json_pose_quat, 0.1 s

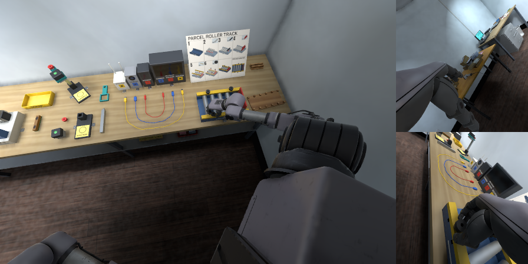R 336 -502 76, -1 -1 -100, 100 1 -1, 32, tips 14 23 124, 23 71 125, 5 71 126, -11 40 66, -27 37 59. L 436 495 297, -26 37 -89, 11 -91 -41, 96, tips 15 12 123, 26 -105 124, 5 -106 125, -16 -106 122, -40 -102 103. Base. Head -60 68. Camera 188 -49 924, 19 -32 -93, -87 -50 0
{"right": {"position": [0.336, -0.502, 0.076], "rotation": [0.001, 0.702, 0.712, -0.008], "gripper": 0.032, "thumb": [0.014, 0.023, 0.124], "index": [0.023, 0.071, 0.125], "middle": [0.005, 0.071, 0.126], "ring": [-0.011, 0.040, 0.066], "little": [-0.027, 0.037, 0.059]}, "left": {"position": [0.436, 0.495, 0.297], "rotation": [0.202, -0.969, -0.079, 0.118], "gripper": 0.096, "thumb": [0.015, 0.012, 0.123], "index": [0.026, -0.105, 0.124], "middle": [0.005, -0.106, 0.125], "ring": [-0.016, -0.106, 0.122], "little": [-0.040, -0.102, 0.103]}, "base": [0.000, 0.000, 0.000], "head": [-1.047, 1.186]}

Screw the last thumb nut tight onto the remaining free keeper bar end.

{"right": {"position": [0.336, -0.502, 0.077], "rotation": [-0.001, 0.568, 0.823, -0.003], "thumb": [0.014, 0.024, 0.124], "middle": [0.005, 0.070, 0.126], "ring": [-0.012, 0.040, 0.066]}}
